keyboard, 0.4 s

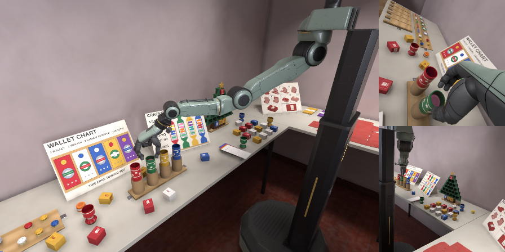R -212 544 836, 0 100 0, -100 0 -7, 52, tips 19 21 148, 30 90 150, 8 93 149, -13 49 76. Base. Camera 727, -1 42 91, 100 2 0

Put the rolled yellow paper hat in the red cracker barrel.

> r5 x2 thumb 0 1 0 middle 0 -1 0 ring 0 0 1
